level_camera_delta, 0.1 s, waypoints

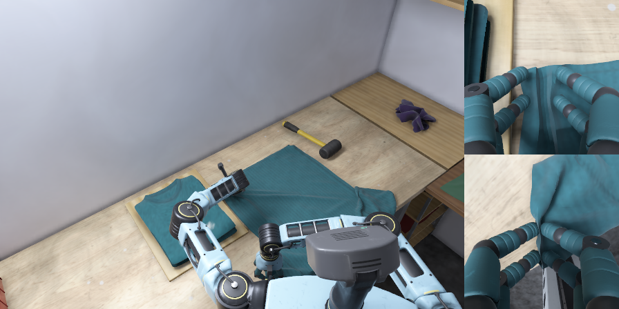R 68 1120 553, 0 100 0, 100 0 -5, 0, tips 18 -9 129, 19 7 129, -19 8 129, -19 -8 129. L -93 1142 957, -31 78 54, 85 -3 53, 28, tips 19 22 131, 19 -22 131, -19 -22 131, -19 22 131. Base. Camera 2049, -3 71 71, 100 5 0

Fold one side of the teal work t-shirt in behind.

R500500501500499499500t500518490i500473482m500471480r500530480 L500503500500500500472t500486496i500519494m500520494r500481495 B500500500
